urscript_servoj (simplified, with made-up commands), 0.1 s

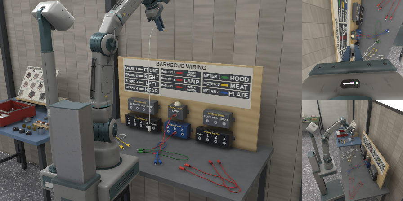R joints -13 -1 -32 54 1 95 73, 440 -136 715, 51 -15 -85, -86 -1 -51, 12. Torso joints 550. Camera -1039 -737 773, 88 40 -27, 41 -91 -2
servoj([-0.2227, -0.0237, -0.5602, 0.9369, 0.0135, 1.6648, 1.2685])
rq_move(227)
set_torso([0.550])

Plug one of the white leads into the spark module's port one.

rq_move(254)
